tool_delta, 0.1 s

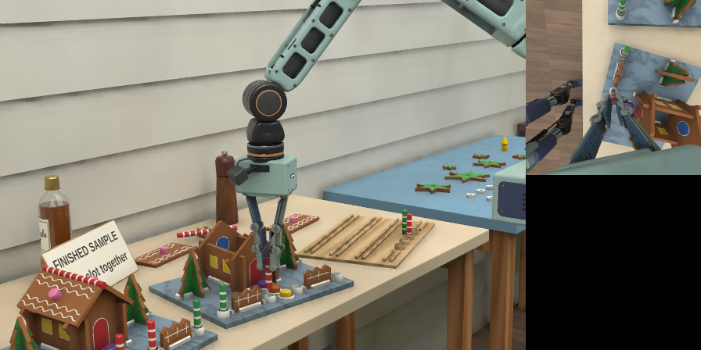R -3 457 1381, 0 100 0, -93 0 35, 10. Base. Camera 549, -1 22 98, 100 3 0

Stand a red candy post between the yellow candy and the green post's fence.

R499500504500500500497 B500500500
